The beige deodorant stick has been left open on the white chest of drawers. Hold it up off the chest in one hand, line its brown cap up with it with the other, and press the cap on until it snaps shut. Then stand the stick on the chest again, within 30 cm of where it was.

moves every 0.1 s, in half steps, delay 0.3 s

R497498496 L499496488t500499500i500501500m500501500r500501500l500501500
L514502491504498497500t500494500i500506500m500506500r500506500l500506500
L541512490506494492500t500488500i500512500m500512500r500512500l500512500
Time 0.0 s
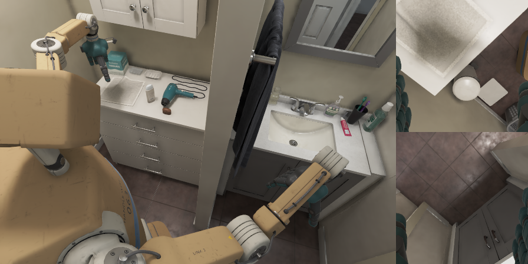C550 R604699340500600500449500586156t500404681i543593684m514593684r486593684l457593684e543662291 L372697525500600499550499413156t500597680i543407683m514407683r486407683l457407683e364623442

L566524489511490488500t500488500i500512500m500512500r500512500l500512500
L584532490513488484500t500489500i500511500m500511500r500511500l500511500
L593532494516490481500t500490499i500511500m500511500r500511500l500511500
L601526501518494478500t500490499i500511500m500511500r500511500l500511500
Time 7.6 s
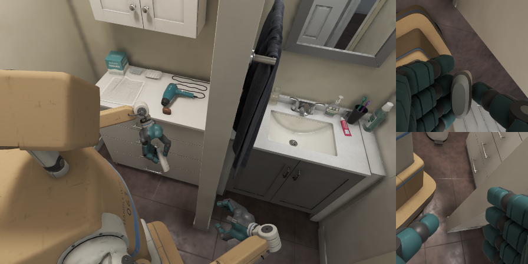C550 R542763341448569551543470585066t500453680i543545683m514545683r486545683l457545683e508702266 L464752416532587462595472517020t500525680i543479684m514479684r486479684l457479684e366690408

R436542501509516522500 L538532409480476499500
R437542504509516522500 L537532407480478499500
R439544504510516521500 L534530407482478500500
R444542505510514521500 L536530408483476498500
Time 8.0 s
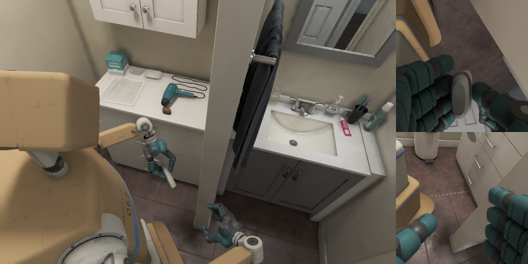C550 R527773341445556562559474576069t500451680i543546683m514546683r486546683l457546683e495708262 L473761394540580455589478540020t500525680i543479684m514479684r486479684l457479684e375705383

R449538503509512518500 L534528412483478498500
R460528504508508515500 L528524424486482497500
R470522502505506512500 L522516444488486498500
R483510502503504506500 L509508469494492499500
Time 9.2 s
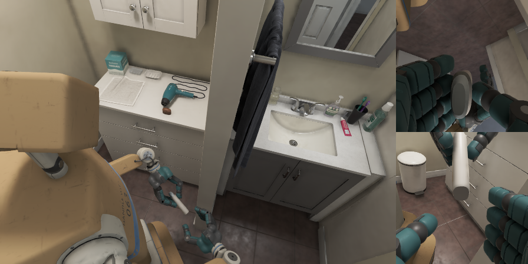C550 R510785344444537574574481565069t500451680i543546683m514546683r486546683l457546683e490709263 L484771366552570452577486563020t500525680i543479684m514479684r486479684l457479684e384710351

hold
hold
R486490513t500505500i500495500m500495500r500495500l500495500
R473484526500498500500t500511500i500490500m500490500r500490500l500490500
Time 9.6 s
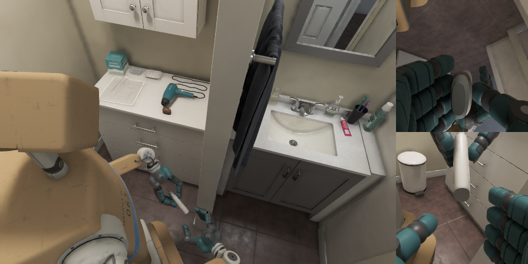C550 R510785343444537574574481565069t500451680i543546683m514546683r486546683l457546683e489710263 L485771367552570452577486563020t500525680i543479684m514479684r486479684l457479684e384710351

R462480534503496499500t500512500i500488500m500488500r500488500l500488500
R462478534503496499500t500501500i500500501m500500501r500500501l500500501
R464478531t500507499i500498500m500498500r500498500l500498500
R469480525501498498500t500502500i500498500m500498500r500498500l500498500
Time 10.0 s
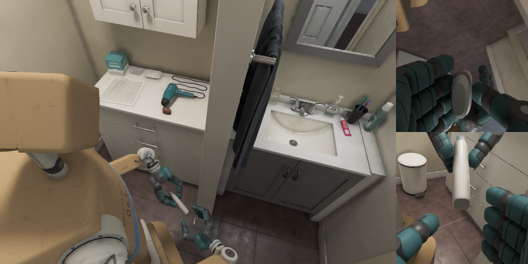C550 R506783348443537574573481566055t500457680i543538683m514538683r486538683l457538683e485711265 L485771367552570452577486563020t500525680i543479684m514479684r486479684l457479684e384710351

R474484520t500504501i500494500m500494500r500494500l500494500
R480486517t500501501i500499500m500499500r500499500l500499500
R485488512t500510498i500496499m500496499r500496499l500496499
R489492508t500502500i500498500m500498500r500498500l500498500
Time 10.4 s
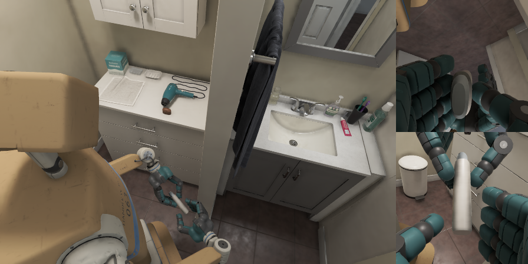C550 R500779354443537573572480567050t500460680i543537684m514537684r486537684l457537684e479712267 L484771367552570452577486563020t500525680i543479684m514479684r486479684l457479684e384710351

R492496503t500506499i500497500m500497500r500497500l500497500
Rt500511497i500494499m500494499r500494499l500494499
Rt500499500i500500501m500500501r500500501l500500501
Rt500497501i500501500m500501500r500501500l500501500
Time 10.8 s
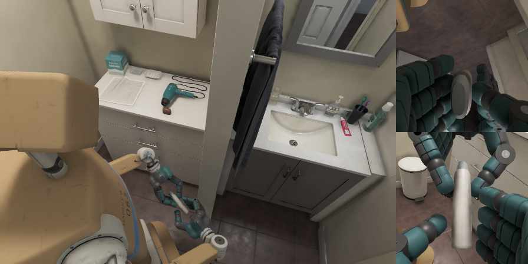C550 R497778356442537573572480567042t500465680i543533683m514533683r486533683l457533683e475712268 L485771367552570452577486563020t500525680i543479684m514479684r486479684l457479684e384710351

Rt500499502i500499501m500499501r500499501l500499501
R498496499t500506501i500492500m500492500r500492500l500492500
Rt500511501i500488500m500488500r500488500l500488500
R497496501t500512500i500488500m500488500r500488500l500488500
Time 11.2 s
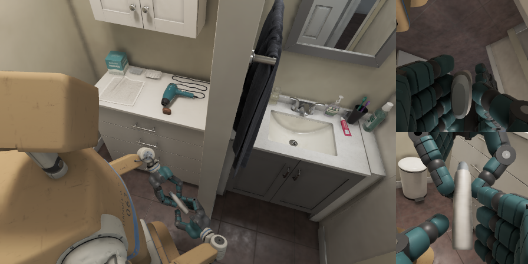C550 R497778356442537573572480567039t500467679i543532684m514532684r486532684l457532684e475712268 L485771367552570452577486563020t500525680i543479684m514479684r486479684l457479684e384710351

Rt500506498i500497499m500497499r500497499l500497499
Rt500512495i500496498m500496498r500496498l500496498
Rt500521490i500493496m500493496r500493496l500493496
Rt500522490i500491496m500491496r500491496l500491496
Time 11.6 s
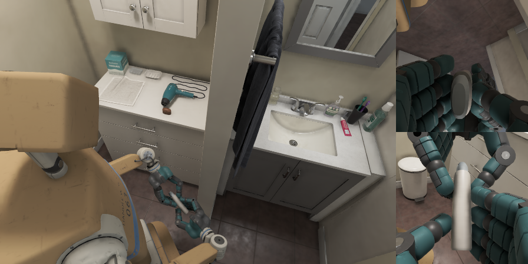C550 R497778357442537573572480567023t500473681i543522684m514522684r486522684l457522684e475712268 L484771367552570452577486563020t500525680i543479684m514479684r486479684l457479684e384710351

Rt500523491i500490497m500489497r500489497l500490497
Rm500489497r500489497 Lt500483494i500509497m500510497r500509497l500509497
L497498501500500500500t500494498i500503499m500503499r500503499l500503499
Ri500490497l500490497 L497496501t500501500i500499500m500499500r500499500l500499500
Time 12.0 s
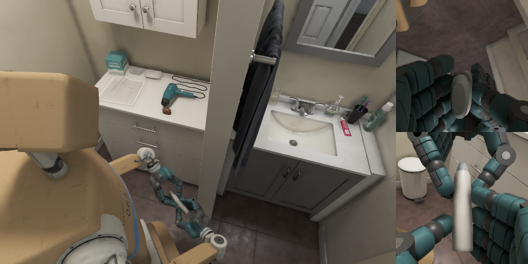C550 R497778357443537573572480567020t500476679i543522683m514522683r486522683l457522683e475712269 L485771367552570452577486563020t500525680i543479684m514479684r486479684l457479684e384710351

Lt500501500i500499500m500499500r500499500l500499500
L495496502t500502500i500498500m500498500r500498500l500498500
L486490511t500502500i500498500m500498500r500498500l500498500
L472480524t500506500i500493500m500493500r500493500l500493500
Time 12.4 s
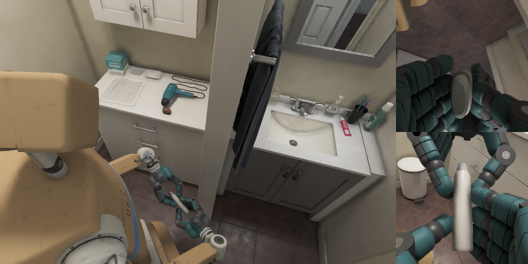C550 R497778357443537573572480566020t500476679i543522683m514522683r486522683l457522683e475712269 L484771367552570452576486563024t500527680i543478684m514478684r486478684l457478684e384710352

L454470541t500512500i500488499m500488499r500488499l500488499
L439464556500498500500t500517500i500484499m500482499r500484499l500484499
L441462571496488503500t500520501i500482500m500482500r500482500l500482500
L450462580495474506500t500521500i500482500m500482500r500482500l500482500
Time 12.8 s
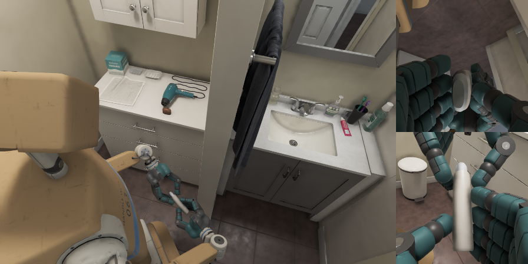C550 R497778357442537573572480567020t500476679i543522683m514522683r486522683l457522683e475712268 L479768372552570452577486563034t500531680i543471684m514471684r486471684l457471684e377708358

L461464584494462511500t500521500i500482500m500482500r500482500l500482500
L472464585493452514500i500486500m500486500r500486500l500486500
L480466586493448514500t500510500
L484468587493446514500
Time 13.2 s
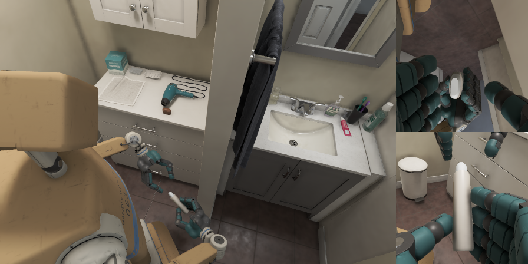C550 R496778357442537573572480567020t500476679i543522683m514522683r486522683l457522683e475712269 L468760389556572459566492575075t500552681i543451684m514450684r486450684l457450684e361701374

L488470588493446514500
L492472588493446514500
L494472589493446514500
L496470590493446514500
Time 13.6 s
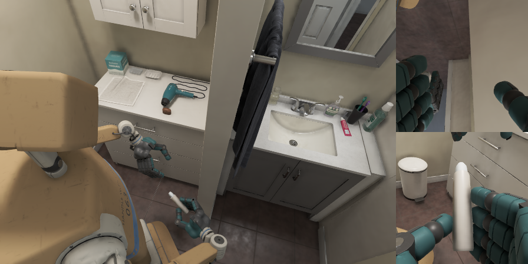C550 R496778357442537573572480567020t500476679i543522683m514522683r486522683l457522683e475712269 L465754408560576476533504594093t500561681i543442684m514442684r486442684l457442684e352691388

L496470590494446515500
L496470590494446515500
L496470590493446514500
L496472590493448514500
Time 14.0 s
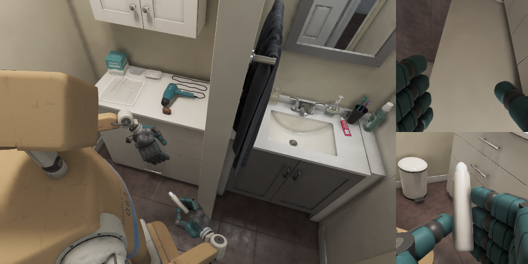C550 R496778357442537573572480567020t500476679i543522683m514522683r486522683l457522683e475712268 L463749428557582494494512599093t500561681i543442684m514442684r486442684l457442684e350683402

L496472590494448515500
L496470590494446515500
L496470590493446517500
L496470590493448517500
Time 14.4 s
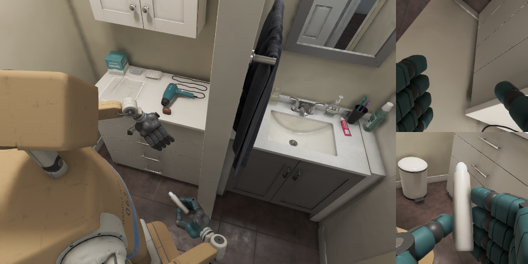C550 R496778357442537573572480567020t500476679i543522683m514522683r486522683l457522683e475712268 L463744448546588509455515588093t500561681i543442684m514442684r486442684l457442684e355676415

L498470591493448514500
L498470591493448514500
L496472590493448517500
L497474593493450517500
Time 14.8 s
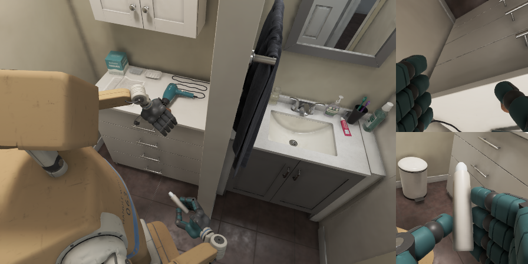C550 R497778357442537573572480567020t500476679i543522683m514522683r486522683l457522683e475712268 L462738469530594518423513563093t500561681i543442684m514442684r486442684l457442684e365673425

L497480593496460512500
L498488587498472508500
L498508564500484504500
L500524538
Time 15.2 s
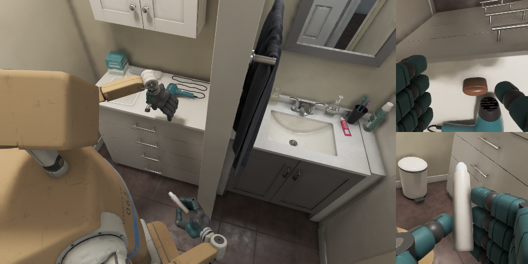C550 R497778357443537573572480567020t500476679i543522683m514522683r486522683l457522683e475712268 L461734487514597520406507534093t500561681i543442684m514442684r486442684l457442684e378673432

L500522513502500501500
hold
hold
hold
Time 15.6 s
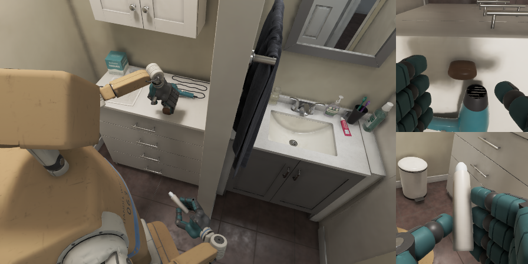C550 R497778357443537573572480567020t500476679i543522683m514522683r486522683l457522683e474712268 L461737500509598520403504524093t500561681i543442684m514442684r486442684l457442684e389674435

hold
hold
hold
L500494496
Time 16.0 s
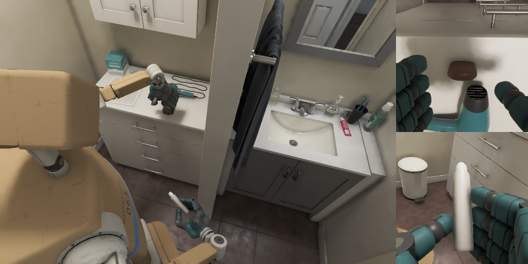C550 R496778357442537573572480567020t500476679i543522683m514522683r486522683l457522683e474712268 L461737500509597521403504525093t500561681i543442684m514442684r486442684l457442684e390674435

hold
hold
L497496496
hold
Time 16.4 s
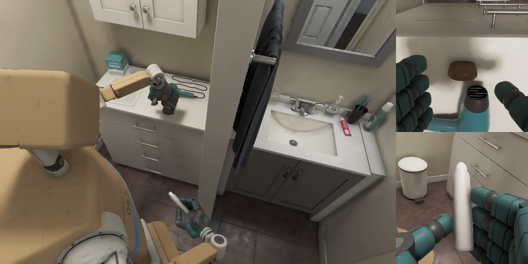C550 R497778357442537573572480567020t500476679i543522683m514522683r486522683l457522683e474712268 L461737500509597521403504525093t500561681i543442684m514442684r486442684l457442684e390675435

L499508497t500495500i500505500m500505500r500505500l500505500
L500526500500502500500t500489500i500511500m500511500r500511500l500511500
L500540500500504500500t500489500i500512500m500512500r500512500l500512500
Rt500521492m500488496r500488496 L503544504500504500500t500499500i500500499m500500499r500500499l500500499
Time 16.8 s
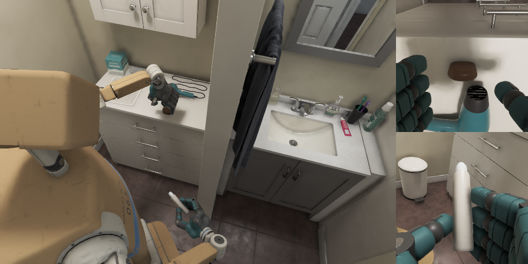C550 R497778357442537573572480567020t500476679i543522683m514522683r486522683l457522683e474712268 L461738500509597521403504525093t500561681i543442684m514442684r486442684l457442684e389675435

L502540505501504498500t500492500i500502500m500502500r500502500l500502500
L503532504t500498500i500502500m500502500r500502500l500502500
L501522503t500495500i500505500m500505500r500505500l500505500
L502514501i500501500m500501500r500501500l500501500
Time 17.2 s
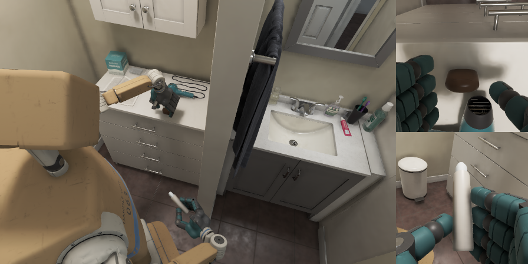C550 R497778357443537573572480567020t500476679i543522683m514522683r486522683l457522683e474712268 L462747501510598520404504527078t500554681i543450683m514450683r486450683l457450683e392678433

L500506500t500487498i500505499m500505499r500505499l500505499
Lt500498500i500502500m500502500r500502500l500502500
Lt500494499i500503500m500503500r500503500l500503500
Lt500503500i500500501m500500501r500500501l500500501
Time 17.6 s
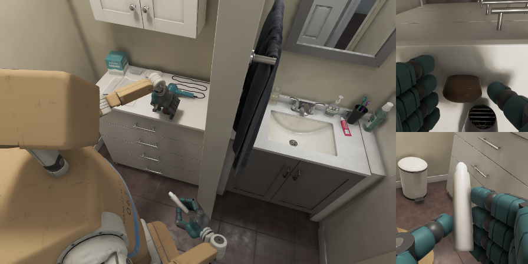C550 R496778357442537573572480567020t500476679i543522683m514522683r486522683l457522683e474712268 L462752502510597520404505528071t500550681i543453683m514453683r486453683l457453683e395680432

hold
hold
L500496500t500497501i500503500m500503500r500503500l500503500
L501498503t500491501i500509500m500509500r500509500l500509500
